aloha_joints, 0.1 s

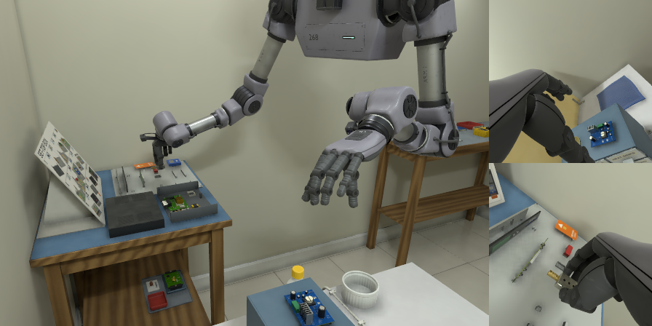R joints 4 23 70 -15 -83 105, 368 -569 83, -1 -3 -100, -27 -96 3, 16, tips 15 31 124, 22 63 126, 5 62 125, -12 42 56, -28 40 51. L joints -15 10 132 0 -60 0, 437 314 293, 35 14 -93, -94 10 -34, 96, tips 15 12 123, 26 -105 124, 5 -106 125, -16 -106 122, -40 -102 103. Torso joints 639. Base. Camera 915 654 566, -59 -73 -34, -78 62 1
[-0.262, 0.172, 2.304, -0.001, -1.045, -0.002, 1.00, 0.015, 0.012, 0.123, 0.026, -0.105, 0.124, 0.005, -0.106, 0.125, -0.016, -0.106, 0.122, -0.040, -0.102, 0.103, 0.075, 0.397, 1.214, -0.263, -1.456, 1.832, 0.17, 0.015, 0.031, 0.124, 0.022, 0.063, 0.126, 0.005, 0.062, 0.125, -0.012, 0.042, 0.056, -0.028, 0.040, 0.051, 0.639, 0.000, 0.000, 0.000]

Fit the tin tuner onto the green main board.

[-0.262, 0.172, 2.304, -0.001, -1.045, -0.002, 1.00, 0.015, 0.012, 0.123, 0.026, -0.105, 0.124, 0.005, -0.106, 0.125, -0.016, -0.106, 0.122, -0.040, -0.102, 0.103, 0.085, 0.290, 1.279, -0.361, -1.526, 1.824, 0.01, 0.018, 0.054, 0.115, 0.021, 0.050, 0.121, 0.005, 0.050, 0.119, -0.012, 0.043, 0.056, -0.027, 0.039, 0.051, 0.639, 0.000, 0.000, 0.000]
